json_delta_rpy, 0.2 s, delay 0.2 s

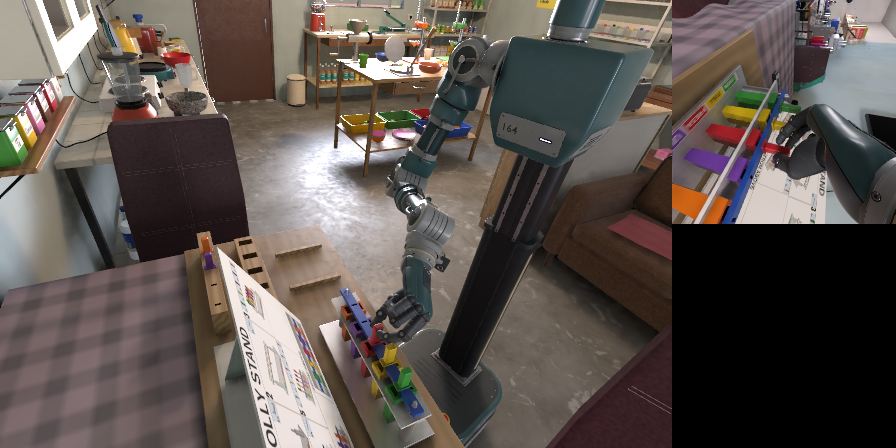R 516 63 158, 77 -21 -61, 28 96 2, 12, tips 14 33 124, 22 60 123, 3 61 122, -10 40 66, -21 39 59. Camera 851 315 673, -52 -62 -58, -79 61 6

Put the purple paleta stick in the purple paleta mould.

{"arm": {"position": {"x": -28.6, "y": 5.3, "z": 22.9}, "rotation": {"roll": 0.3, "pitch": 0.7, "yaw": 0.1}, "grip": 0.20, "thumb": {"thumb_x": 0.9, "thumb_y": -0.6, "thumb_z": 0.1}, "index": {"index_x": 0.6, "index_y": 1.5, "index_z": 0.6}, "middle": {"middle_x": 0.6, "middle_y": 1.1, "middle_z": 0.6}}}
